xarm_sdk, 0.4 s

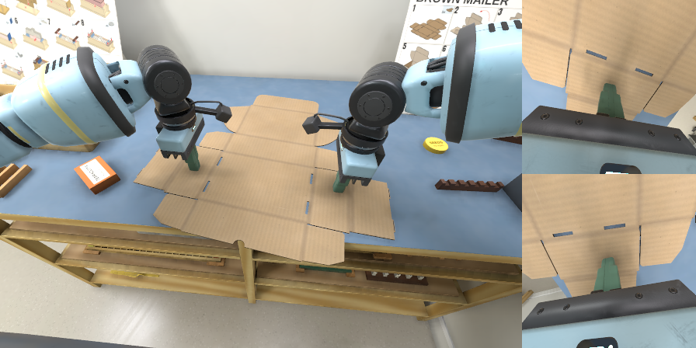R 510 -133 895, 0 1 -100, 100 -8 0, 0. L 545 189 895, 1 0 -100, -100 6 -1, 0. Base. Camera 205 7 1268, 66 5 -75, 8 -100 0
right.set_servo_cartesian([510.4, -133.2, 895.2, 179.9, -0.8, 85.6])
right.set_gripper_position(0)
left.set_servo_cartesian([545.5, 188.6, 895.1, -179.4, 0.2, -93.4])
left.set_gripper_position(0)
base.move(0.0, 0.0, 0.0)

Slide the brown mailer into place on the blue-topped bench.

right.set_servo_cartesian([524.2, -159.7, 893.6, 179.8, -0.4, 89.4])
right.set_gripper_position(2)
left.set_servo_cartesian([524.6, 163.9, 894.1, -179.5, 0.3, -89.7])
base.move(0.0, 0.1, 0.0)
